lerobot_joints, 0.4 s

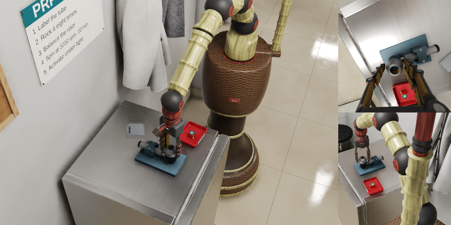R joints 24 38 23 66 1 53 -167, 686 -282 100, 0 1 -100, -60 -80 -1, 61. Torso joints 271. Base. Camera 1717 -182 1336, -71 -8 -70, -12 99 2
{"j1.pos": 23.5, "j2.pos": 38.1, "j3.pos": 23.4, "j4.pos": 65.7, "j5.pos": 0.5, "j6.pos": 52.7, "j7.pos": -166.7, "grip.pos": 46, "t1.pos": 271.2, "forward.pos": 0.0, "left.pos": 0.0, "turn_left.pos": 0.0}

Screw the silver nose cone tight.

{"j1.pos": 23.5, "j2.pos": 38.1, "j3.pos": 23.4, "j4.pos": 65.7, "j5.pos": 0.5, "j6.pos": 52.7, "j7.pos": -166.6, "grip.pos": 30, "t1.pos": 271.2, "forward.pos": 0.0, "left.pos": 0.0, "turn_left.pos": 0.0}
